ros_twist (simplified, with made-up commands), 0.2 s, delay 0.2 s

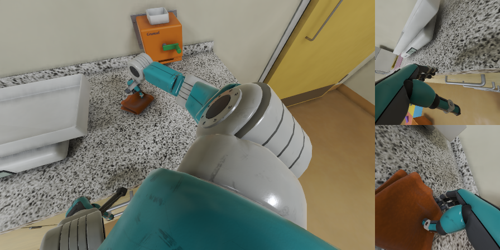R 420 -342 24, -6 2 -100, 98 -18 -7, 32, tips 10 9 82, 14 51 82, 3 53 83, -9 52 81, -17 53 74. L 255 19 41, 0 0 -100, -100 0 0, 63, tips 10 8 81, 14 -69 82, 3 -70 83, -8 -70 80, -19 -69 68. Camera 61 -65 417, 24 -49 -84, -90 -44 0

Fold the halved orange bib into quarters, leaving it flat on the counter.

right_twist: {linear: {x: -0.010, y: 0.001, z: 0.000}, angular: {x: 0.00, y: 0.00, z: 0.00}}
right_gripper: {position: 0.020}
right_thumb: {thumb_x: 0.000, thumb_y: 0.010, thumb_z: 0.000}
right_index: {index_x: 0.000, index_y: -0.017, index_z: 0.000}
right_middle: {middle_x: 0.000, middle_y: -0.016, middle_z: 0.000}
right_ring: {ring_x: 0.000, ring_y: -0.021, ring_z: 0.000}
right_little: {little_x: 0.001, little_y: 0.022, little_z: -0.003}
left_twist: {linear: {x: 0.000, y: 0.000, z: 0.000}, angular: {x: 0.00, y: 0.00, z: 0.00}}
left_gripper: {position: 0.063}
left_thumb: {thumb_x: 0.000, thumb_y: 0.000, thumb_z: 0.000}
left_index: {index_x: 0.000, index_y: 0.000, index_z: 0.000}
left_middle: {middle_x: 0.000, middle_y: 0.000, middle_z: 0.000}
left_ring: {ring_x: 0.000, ring_y: 0.000, ring_z: 0.000}
left_little: {little_x: 0.000, little_y: 0.000, little_z: 0.000}
